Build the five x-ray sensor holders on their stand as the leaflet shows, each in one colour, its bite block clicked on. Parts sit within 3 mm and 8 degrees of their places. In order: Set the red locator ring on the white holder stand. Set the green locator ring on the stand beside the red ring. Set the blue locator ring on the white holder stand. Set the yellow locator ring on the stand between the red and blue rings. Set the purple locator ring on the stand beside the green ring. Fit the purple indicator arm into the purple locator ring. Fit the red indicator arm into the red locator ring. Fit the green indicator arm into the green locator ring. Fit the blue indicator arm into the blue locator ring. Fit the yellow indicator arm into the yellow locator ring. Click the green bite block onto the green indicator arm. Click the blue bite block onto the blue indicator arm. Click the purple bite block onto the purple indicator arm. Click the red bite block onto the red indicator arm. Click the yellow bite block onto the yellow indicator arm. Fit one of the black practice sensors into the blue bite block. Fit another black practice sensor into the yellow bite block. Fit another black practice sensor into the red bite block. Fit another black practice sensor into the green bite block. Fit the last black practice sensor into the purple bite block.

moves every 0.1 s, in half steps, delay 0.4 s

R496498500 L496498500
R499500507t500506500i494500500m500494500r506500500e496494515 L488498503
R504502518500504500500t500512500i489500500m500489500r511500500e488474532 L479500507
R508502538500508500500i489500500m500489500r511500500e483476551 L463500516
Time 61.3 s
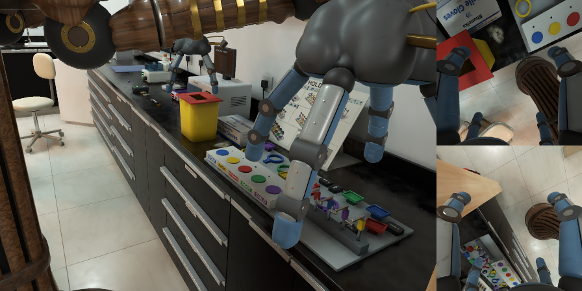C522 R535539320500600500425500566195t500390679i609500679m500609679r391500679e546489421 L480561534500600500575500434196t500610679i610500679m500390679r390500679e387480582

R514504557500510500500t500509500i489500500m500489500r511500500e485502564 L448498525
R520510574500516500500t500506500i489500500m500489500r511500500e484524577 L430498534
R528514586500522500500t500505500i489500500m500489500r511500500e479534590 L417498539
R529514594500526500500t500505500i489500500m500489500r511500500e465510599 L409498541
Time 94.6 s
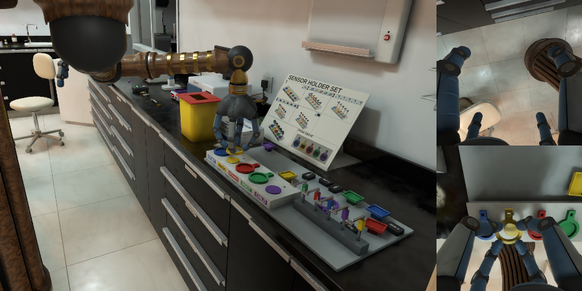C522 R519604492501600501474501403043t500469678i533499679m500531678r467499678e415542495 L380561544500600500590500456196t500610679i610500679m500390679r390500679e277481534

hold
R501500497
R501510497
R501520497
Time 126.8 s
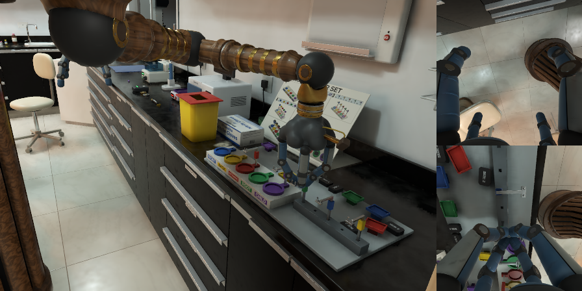C522 R559597429503600502404503527006t500487678i512498677m499512677r488502678e481524497 L380561544500600500590500456196t500610679i610500679m500390679r390500679e277479534

R493482547i487505492r515496491e461498511
R486488572499498503500
R477492585
R465492588500500504500i487505492m503486492r515495491
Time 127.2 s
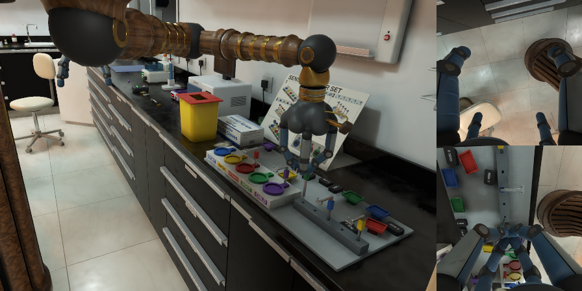C522 R559588431503600502404503528006t500487677i512498677m499512677r488502678e479519498 L380561544500600500590500456196t500610679i610500679m500390679r390500679e277479534

R456494583500498504500
R452496574
R453496556499500503500
R459496536i487506492r516494490
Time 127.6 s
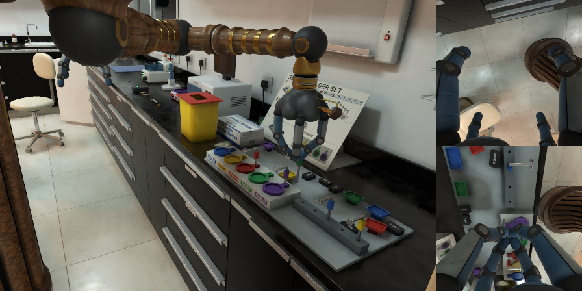C522 R554586450501600501404501527006t500487677i512498677m499512677r488501678e464518502 L380561544500600500590500456196t500610679i610500679m500390679r390500679e277479534

R471498519
R481500506501498502500
hold
R499500498i487507492r516493490
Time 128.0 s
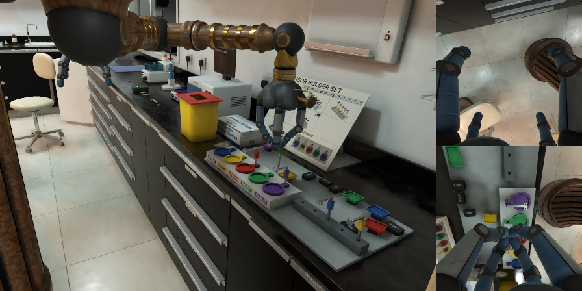C522 R544585463500600500404500527006t500487677i512498677m499513677r488501678e448517504 L380561544500600500590500456196t500610679i610500679m500390679r390500679e277479534

R501500497
hold
hold
R502506495
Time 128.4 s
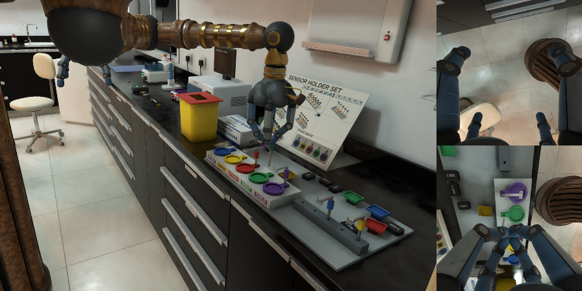C522 R541585465499600500403500526006t500487677i512498677m499513678r488501678e446516504 L380561544500600500590500456196t500610679i610500679m500390679r390500679e277479534

R505514491502500499500
R504520489501498497500e499524498
R505522491t499510494i488508493m504486492r516492491
R502520495501500497500
R500516496
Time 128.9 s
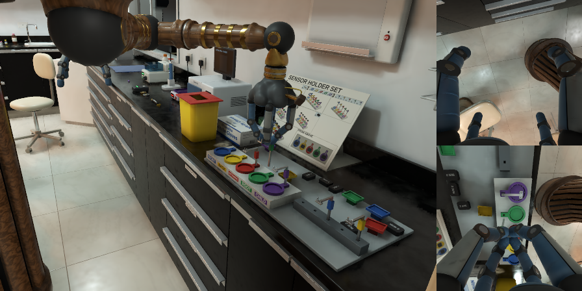C522 R541586464499600500403499526006t500487677i512499677m499513678r488501678e446517503 L380561544500600500590500456196t500610679i610500679m500390679r390500679e277479534

R500518496
R501522497t499510494i487508492m505486492r516491490
R501524497
R501524497
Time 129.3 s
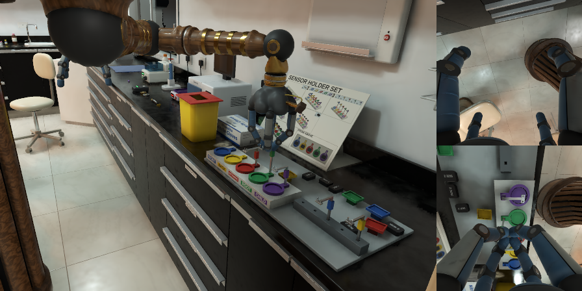C522 R542591463501600500403501525006t500487677i512499677m499513678r488501678e446521503 L380561544500600500590500456196t500610679i610500679m500390679r390500679e277479534

R501520497
R501514497t499508496i490504495m504489494r512493493
R501508497t500503499i497502498m501496498r504497498
R501506497t500499500i501500500m500501500r499500500
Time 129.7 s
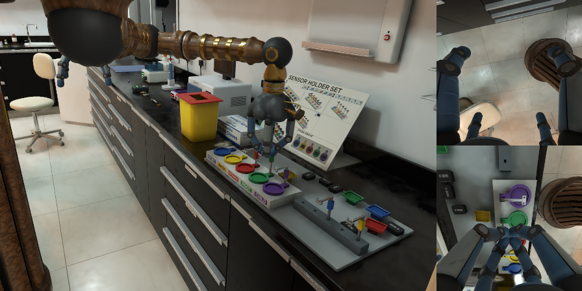C522 R542596463501600500403501525007t500487677i512499677m499513678r488501678e446524503 L380561544500600500590500456196t500610679i610500679m500390679r390500679e277479534

R501502497m500501500r499500500
R501498497t500498500i502501500m500502500r498500500
Rt500498500i502501500m500502500r498499500
Rt500496499i504501499m501504499r497499499
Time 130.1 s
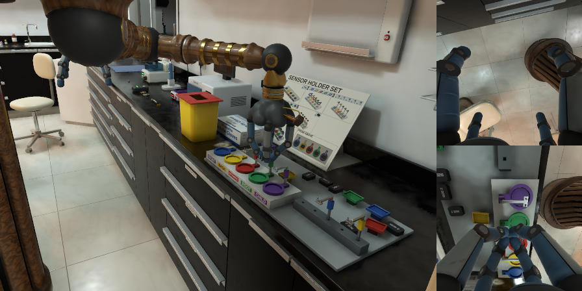C522 R542599463501600500403501525008t500486678i513498678m499514678r487502679e446525503 L380561544500600500590500456196t500610679i610500679m500390679r390500679e277479534

Rr497499499
Ri502500500
Rt500499501i503500501m500502501r497499501
Rt500499501i502501501m500502501r497499501
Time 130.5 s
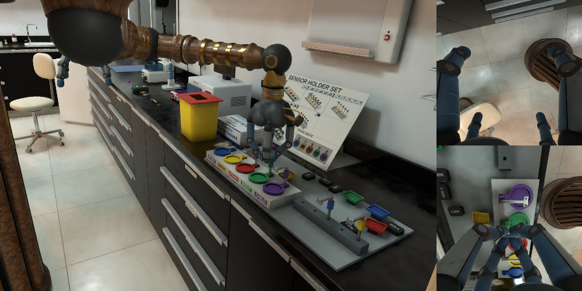C522 R542599463501600500403501525014t500483678i516499678m499516678r484502678e446525503 L380561544500600500590500456196t500610679i610500679m500390679r390500679e277479534

R501494497t500498501m500501501r499499500
R501482497t500499501i501501501m500501501r499499501
R502470495
R504458489i501500501
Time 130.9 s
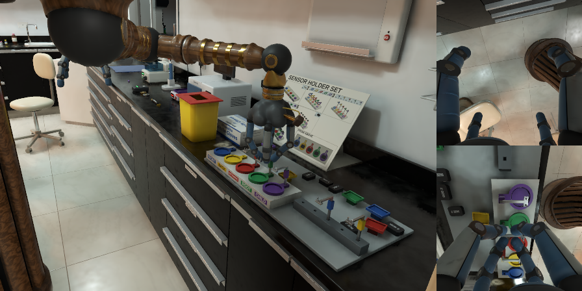C522 R542598463501600500403501525020t500480678i519499678m500519678r481500678e446525503 L380561544500600500590500456196t500610679i610500679m500390679r390500679e277479534

R510454478
R521462458
R532476440500502500500
R541490425502502499500e574506493
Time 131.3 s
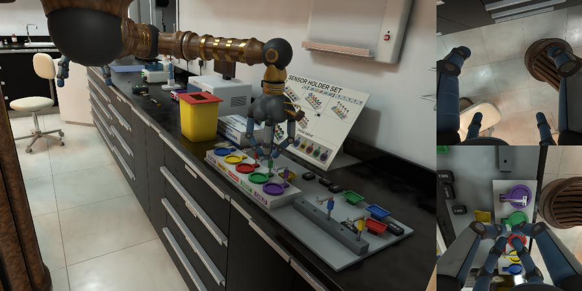C522 R542592463501600500403501525021t500479679i520500679m500520679r480500679e446521503 L380561544500600500590500456196t500610679i610500679m500390679r390500679e277479534

R545500414502502499500
R547506409
R545508410502502499500
R546510412501504497500
